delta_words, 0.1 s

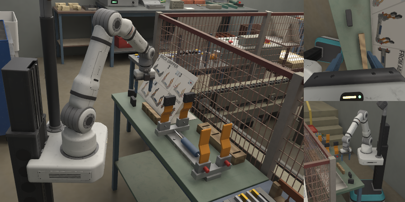R 11 684 1438, -1 100 4, 92 -1 38, 72. Base. Camera 1657, 4 46 89, 100 -9 0

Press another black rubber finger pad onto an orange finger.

R left 26 down 29 away 51 tipnear 2 cw 3 tipright 1 B500500500
